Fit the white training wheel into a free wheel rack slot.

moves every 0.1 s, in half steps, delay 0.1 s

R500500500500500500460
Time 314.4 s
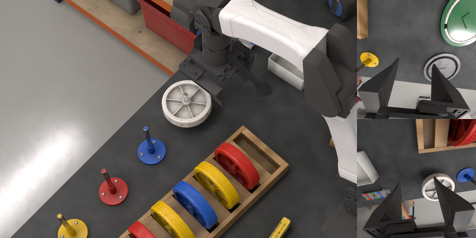C561 R505773415501600497434499425075 L407774304501600501435501424075

R493504499502498504460
R484510497506494511464
R470514492510488522500
R456512483516482533500
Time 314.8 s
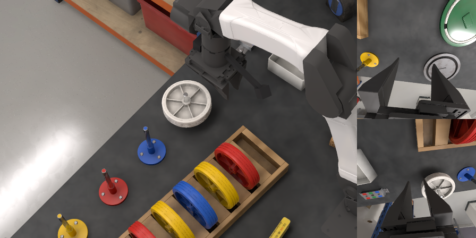C561 R503775415498600500435498424030 L407774304501600501435501424075

R444502472518476543500
R442492460517472550500
R443486453516468551500
R449484449514466550500
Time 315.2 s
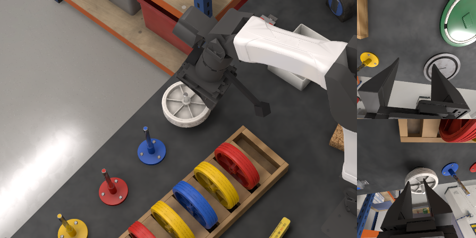C561 R491776409466594508452490413030 L407774304501600501435501424075

R448486459517466550500
R449488473521468548500
R448490489526472547500
R450490499527478542500
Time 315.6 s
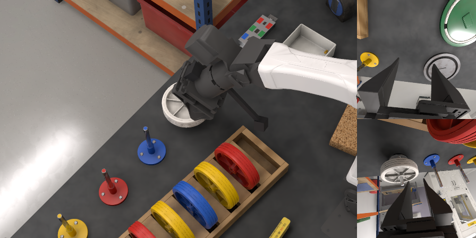C561 R483775404440579510471490405030 L407774304501600501435501424075

R459490504525484535500
R473488503519488524500
R484490500512492516500
hold
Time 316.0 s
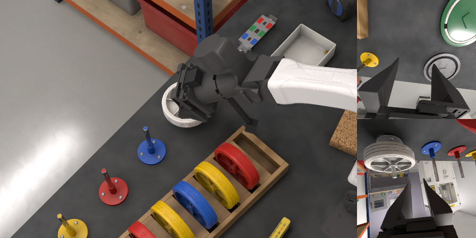C561 R476774406424564515481500402030 L407774304501600501435501424075

R498494493
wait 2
R497506495500496500500
R494526495497496497500
R491548495496496496500
R491566495493496493500
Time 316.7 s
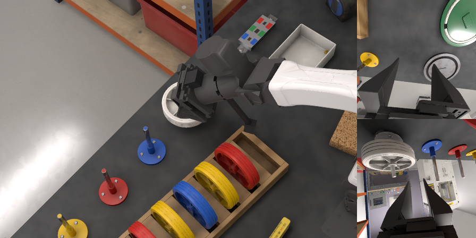C561 R475775406424563515481500402030 L407774304501600501435501424075

R495568493
R497558492
R498542493497498497500
R500532494
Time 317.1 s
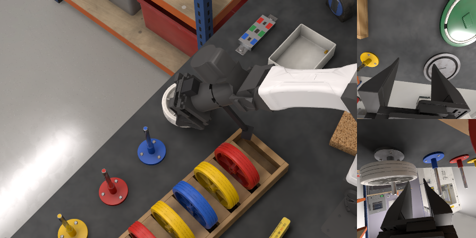C561 R474785406426566512481498402030 L407774304501600501435501424075

R500522494
R501518493
hold
hold
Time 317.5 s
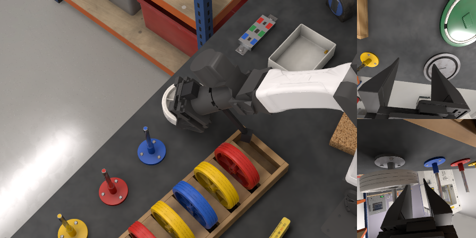C561 R474788406426566512481498402030 L407774304501600501435501424075

R502514491497498497470
hold
hold
hold
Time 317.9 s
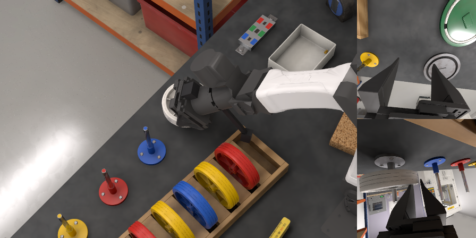C561 R474788406426566513481498402011 L407774305501600501435501424075

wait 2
R497492495499496501500
R496470499500498503500
R493446499
R492420501
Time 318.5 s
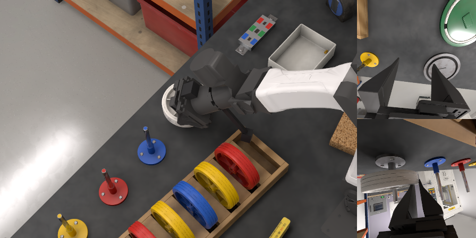C561 R474787407427567513480497402011 L407774304501600501435501424075

R492394501503498505500
R495374503502500510500
R506368508497508513500
R516366509491516516500
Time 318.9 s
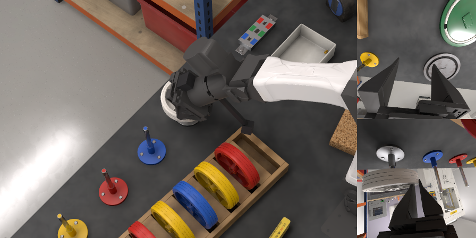C561 R475780407430571510480495402011 L407774304501600501435501424075

R533384511481528515500
R548382515468542515500
R500500500500500500500
hold
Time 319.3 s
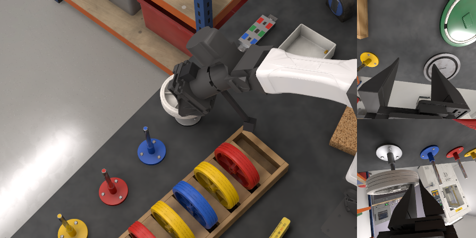C561 R477777407430571507475485404012 L407774304501600501435501424075

hold
hold
R508492499 L500500500
hold
R509488502
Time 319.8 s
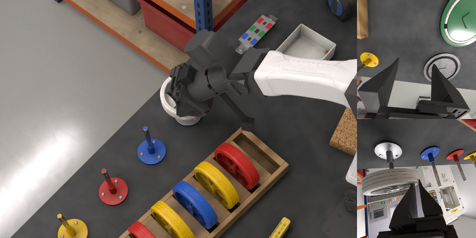C561 R475778407430571508480491403010 L407774305501600501435501424075

R509482502
R509478502500504500500
R509474502
R509468502
R509464502
R509466502
R509468502
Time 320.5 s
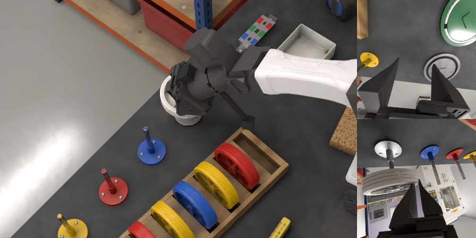C561 R475776407430571508480490403010 L407774305501600501435501424075

R507468504
R507468504
R506466502
R504466504
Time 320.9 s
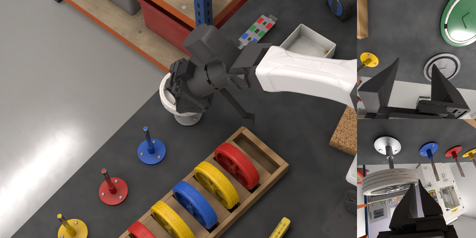C561 R475774406430571507480490403010 L407774305501600501435501424075

R502466507
R498462509
R496458510
R495456512506504508500
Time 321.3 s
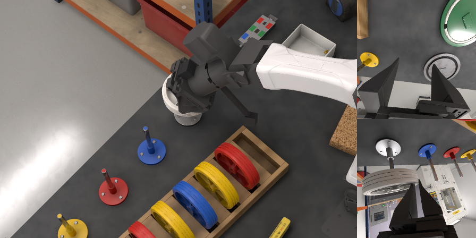C561 R477773405432573506479489403010 L407774305501600501435501424075

R492456512
R492458512
hold
hold
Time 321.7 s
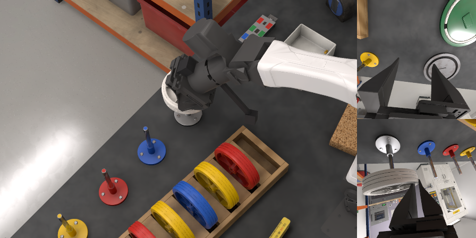C561 R477770406432573506479489403010 L407774305501600501435501424075

hold
R499464507505502507500
R508458499502500507500
R528456477492500506500
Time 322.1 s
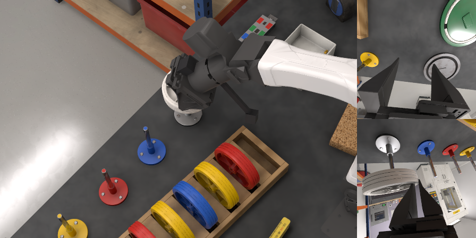C561 R477769405432573506479488403010 L407774305501600501435501424075

R550456456482502503500
R563462444469508499500
R569472443460514497500
R562482456453524496500
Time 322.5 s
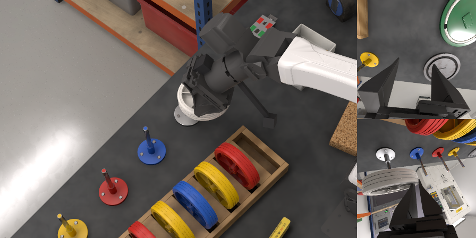C561 R487763397434575497475474407010 L407774305501600501435501424075

R551486470453532496500
R537492482453538493500
R528496490454540492500
R521496497457542491500
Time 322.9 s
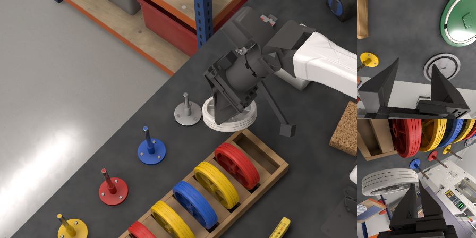C561 R496763392437576487454450427010 L407774305501600501435501424075

R516500503457542491500
R513502506455542490500
R512504508454544489500
R513504509454544489500
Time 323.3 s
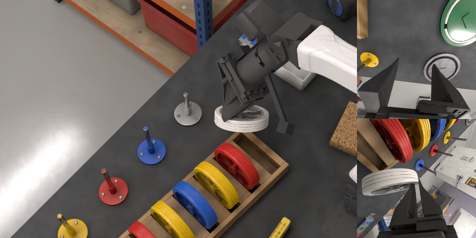C561 R499763393438577485433438459010 L407774305501600501435501424075

R512504511455544490500
R512504511455544490500
R512506511453544490500
R515508513451544489500
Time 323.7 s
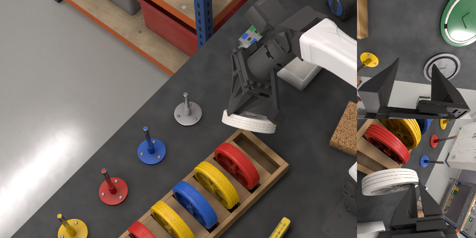C561 R502763397439577482422438502010 L407774305501600501435501424075

R516508515450544490500
R519508512450542490500
R519508509450542490500
R520510507450542490500
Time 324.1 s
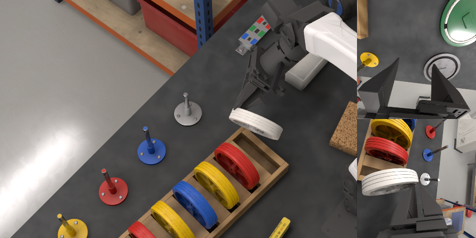C561 R505765400439576478423448537010 L407774305501600501435501424075

R523508504447540491500
R523508501448538492500
R520506499450536493500
R515504498460528497500
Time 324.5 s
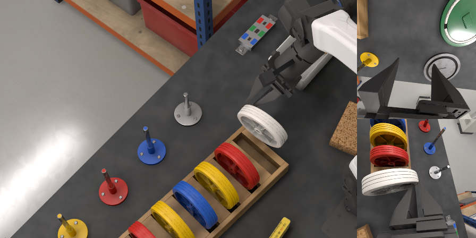C561 R510768402438573472435472571010 L407774305501600501435501424075

R510500498469520499500
R505498497479512500500
hold
hold
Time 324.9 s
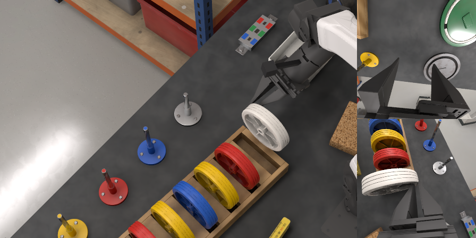C561 R512768402437571469440480578010 L407774305501600501435501424075

hold
R489496488493504505500
R481496483496502507500
R479502476498502509500
R477504472496502510500
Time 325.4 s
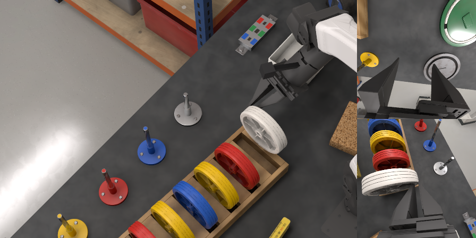C561 R510769401436570469441481578010 L407774305501600501435501424075

R483504477
R489500485
hold
hold
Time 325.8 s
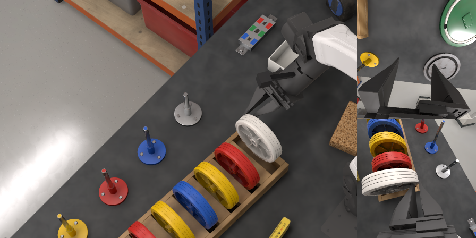C561 R508772398435569469442480579010 L407774305501600501435501424075

R494488492
hold
hold
R494494495496500504500
R493502493493500505500
